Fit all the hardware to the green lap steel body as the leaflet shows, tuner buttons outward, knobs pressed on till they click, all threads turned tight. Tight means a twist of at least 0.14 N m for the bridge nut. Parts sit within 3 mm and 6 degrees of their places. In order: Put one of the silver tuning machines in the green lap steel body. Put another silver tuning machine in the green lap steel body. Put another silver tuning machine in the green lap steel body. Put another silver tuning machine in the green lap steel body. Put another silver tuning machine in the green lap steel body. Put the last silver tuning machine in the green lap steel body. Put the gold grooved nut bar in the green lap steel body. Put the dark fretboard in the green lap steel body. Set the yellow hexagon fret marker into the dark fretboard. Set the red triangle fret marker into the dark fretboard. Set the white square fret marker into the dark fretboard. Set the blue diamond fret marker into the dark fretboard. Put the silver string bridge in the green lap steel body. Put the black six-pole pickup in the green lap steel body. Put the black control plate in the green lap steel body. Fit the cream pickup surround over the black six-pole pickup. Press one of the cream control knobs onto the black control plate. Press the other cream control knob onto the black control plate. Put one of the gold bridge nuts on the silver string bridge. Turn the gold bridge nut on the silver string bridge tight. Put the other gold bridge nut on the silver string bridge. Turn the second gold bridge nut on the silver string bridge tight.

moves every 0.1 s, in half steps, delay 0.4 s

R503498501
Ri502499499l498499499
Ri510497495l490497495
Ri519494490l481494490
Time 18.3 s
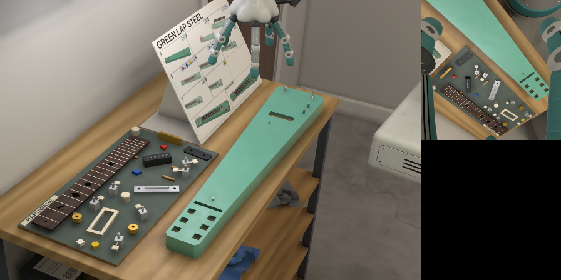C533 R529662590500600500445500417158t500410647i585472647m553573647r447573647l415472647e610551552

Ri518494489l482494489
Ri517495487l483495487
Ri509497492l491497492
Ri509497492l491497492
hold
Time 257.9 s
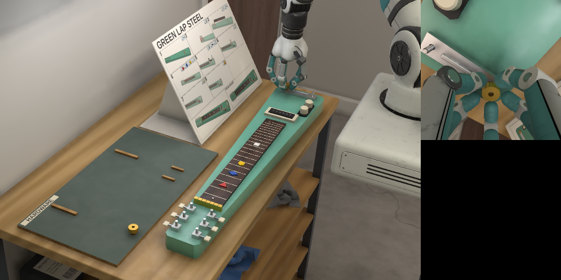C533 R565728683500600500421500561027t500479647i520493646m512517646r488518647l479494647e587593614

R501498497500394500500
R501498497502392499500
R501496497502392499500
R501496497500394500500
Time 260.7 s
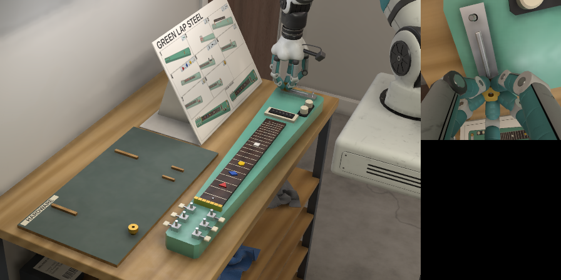C533 R565728683500600500401500514015t500485647i514494646m510512646r493514647l485496646e586593614

R502498499500608500500i482510488m488485487r509479486
R502496499500608500500
R501498497500608500500
R501498497501608502500
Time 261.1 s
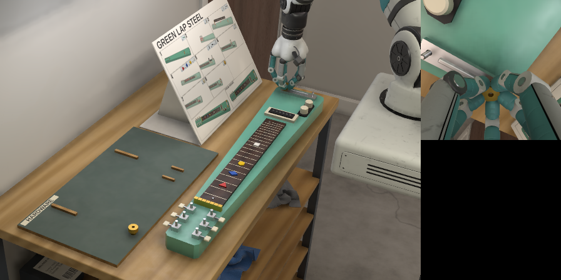C533 R565728683500600500441500581015t500485647i514494646m509512646r492514647l485496646e586593614

R502496499501604502500
R502496499500582500500
R501498497500556500500m488485488r508478486l522504486
R501498497500542500500
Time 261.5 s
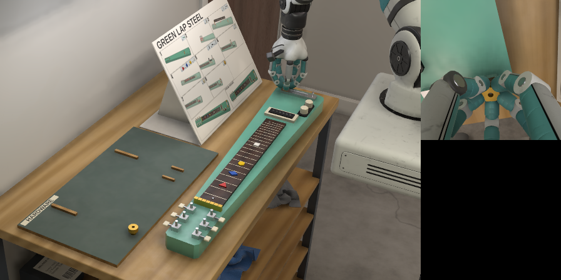C533 R565728683500600500516500599015t500485647i514495646m509512645r492514647l485496646e586593614

R501496497501540502500
R501496497500540500500
R501496497500540500500i483511488m488485489l522503486
R501498497500540500500
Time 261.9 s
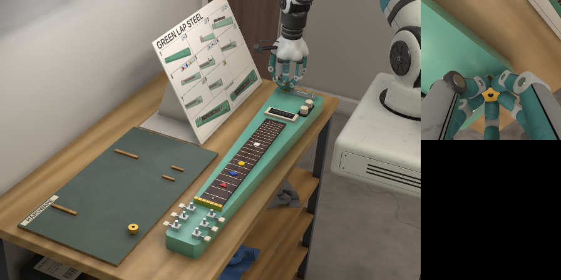C533 R565728683500600500565500576015t500485647i514494646m509512645r492514647l485496646e586593614

R501496497502542499500i483513487l522502486
R502496499502542499500m486487488r508478486l522501486
R500496500500538500500
R502496499500524500500i483515487m484487488r511481487l522499487
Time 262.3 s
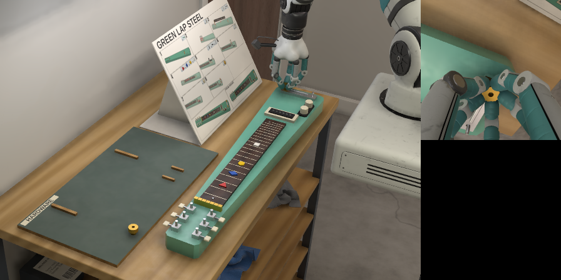C533 R565728683500600500582501557015t500485647i514494646m510512646r492514647l485496646e587593614

hold
Rm483487488r512482487l523497487
hold
R502496499501502502500
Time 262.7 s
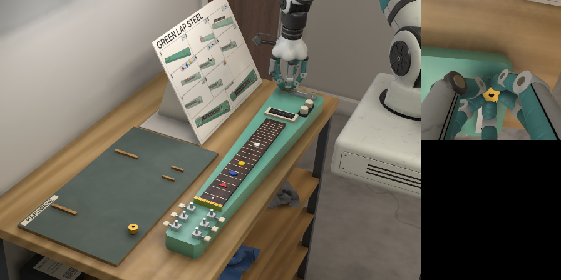C533 R565728683500600500596500528015t500485646i514493646m511511646r489511646l485498646e586593614

R502496499501512502500
R502496499500522500500i483516487m482488488r513482487l523496487
R502496499500526500500
R502496499500526500500
R502496499500518500500t500514492i483517487m481488487l523495487
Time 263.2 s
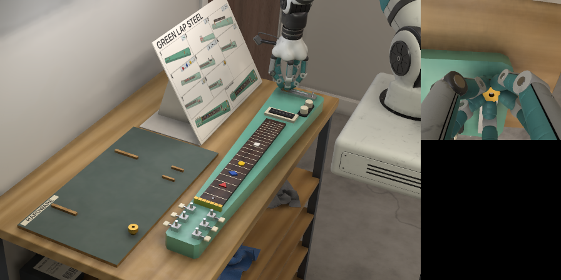C533 R565728683499600500597501526015t500485646i514493646m511511646r490511646l485497646e587593614

hold
Ri483518486r513482486l524494486
hold
Rt500511494i485511490m488489491r510486490l518499490
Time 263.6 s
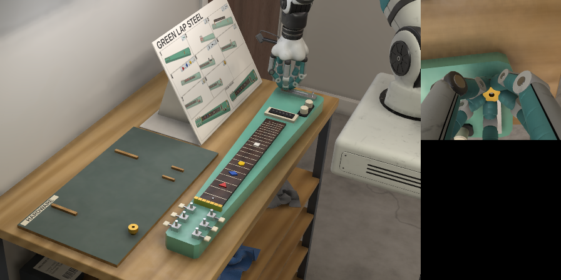C533 R565728683499600500600501509015t500485646i514493646m511512646r490512647l485497646e587593614

Rt500504498i495505497m495497497r504495497l506499497
R502494499t500499500i500499500m500501500r499500500l499500500
Ri501501500r499500500
R502494499i501501500m500501500r499500500l500499500
R502494499t500500499r500500499l500499499
R501494497t500498499i503500499m501502499r499502499l498498499
R501494497t500495499i505500499m502504500r498504499l497497499
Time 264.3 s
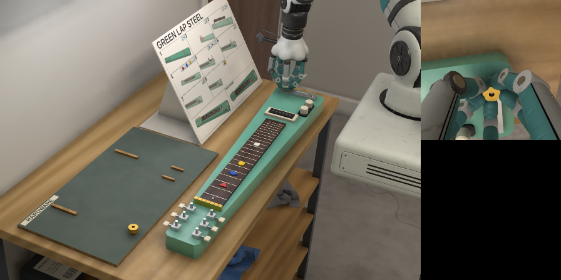C533 R565728683499600500600501507018t500484647i515492647m513512646r490513647l484497646e587593614

Ri504500500m501504501l497497500
Rm500503500
Ri500501500m499501500
Ri500501500m499501500
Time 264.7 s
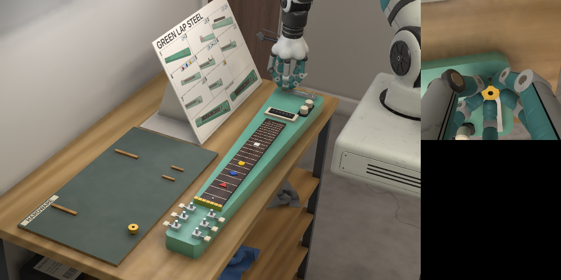C533 R565727683499600500600501507020t500482647i517492647m513513646r489514647l482496646e587593614

hold
hold
R501500497r501500500
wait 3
R496478491502494499500i501500500m501501500r499501500
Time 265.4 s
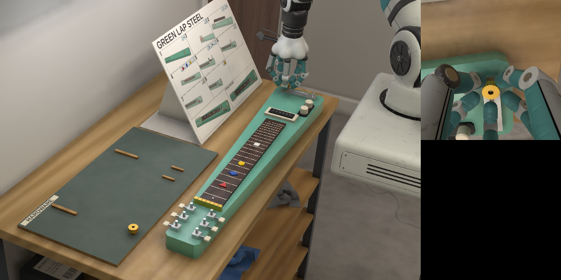C533 R565727683499600500600501507028t500478646i521493646m513517646r487518646l479494646e587592614

R490464480502486499500
R473468457500466500500
R459486433500446500500
R448496416500432500500
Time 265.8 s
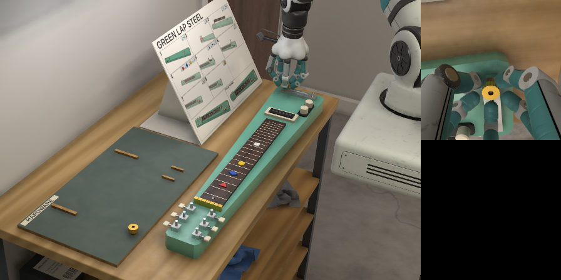C533 R565727683500600500600501507028t500478646i521493646m513518646r488518646l479494646e587593614

R445498408500424500500
R443498405500422500500
R443498405500422500500
R443498405498422501500
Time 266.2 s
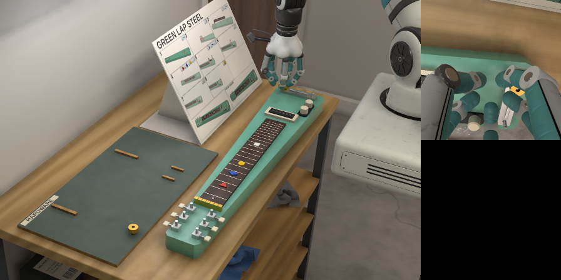C533 R558722673500600501593500537029t500478646i521493647m513518646r487519646l479494646e584585608

R441498405498420501500
R441498405500420500500
R443498405500422500500
R441498405500422500500
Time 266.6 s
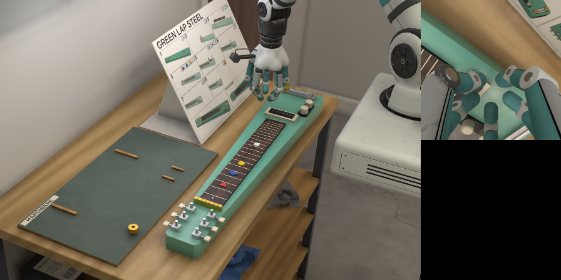C533 R546722653500600501558499582030t500478646i521493647m514518646r487519646l479494646e577579600

R442498407498422501500
R442498407498422501500
R444498406498422501500
R444498406500422500500
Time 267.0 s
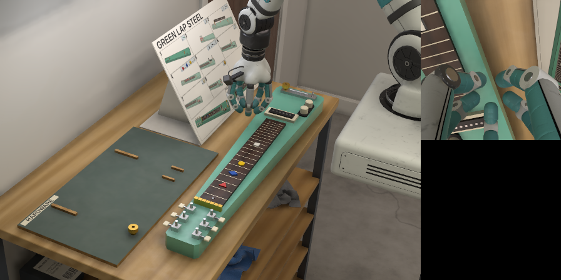C533 R533722632500600501502499600030t500478646i521493647m514518646r487519646l479494646e570574590

R444498406500422500500
R442498407498420501500
R444498406498420501500
R444498406498422501500
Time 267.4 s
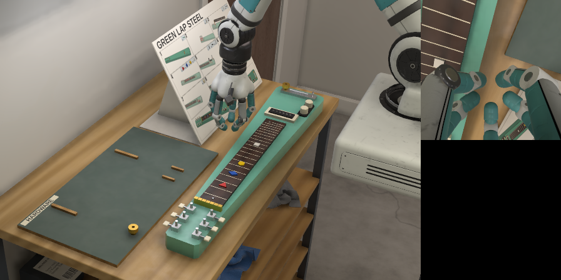C533 R520722612500600500446500584030t500478646i521493647m514518646r487519646l479494646e562572580

R442498407500422500500
R443500409500422500500
R445500408498422501500
R445498408498422501500
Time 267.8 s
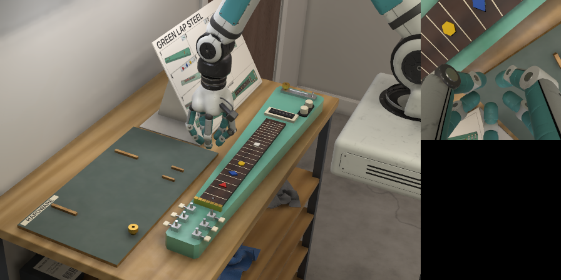C533 R507722592500600501408500540030t500478646i521493647m514518646r487519646l479494646e555572569

R443498409498422501500
R442498407498422501500
R444498406498422501500
R445498408501420502500
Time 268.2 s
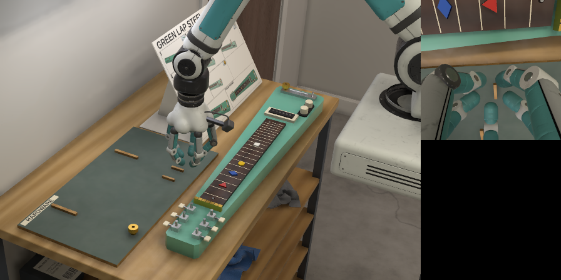C533 R495722572500600501401500483030t500478646i521493647m514518646r487519646l479494646e549573558

R445500408500420500500
R443506409498422501500
R446516412498426501500
R458534431498440501500
